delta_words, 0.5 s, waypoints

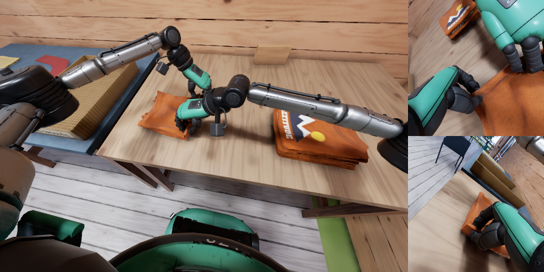R -70 379 272, -17 99 4, -95 -17 25, 4, tips 15 40 123, 19 59 125, 4 58 125, -13 55 122, -28 56 109. L -36 380 417, -12 99 4, -96 -12 25, 3, tips 16 -39 123, 21 -57 125, 4 -57 125, -13 -52 122, -27 -54 109. Base. Head 11 46. Camera 1219, -3 84 54, 100 4 0

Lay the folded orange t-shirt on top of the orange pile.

R left 1 up 43 away 1 tipnear 1 tipright 5 close 4t504526487i501482493m500491496r500498499l500500500 L up 42 tipnear 1 tipright 4 close 3t503472486i499517493m500508497r500501500l500501500 B500501500
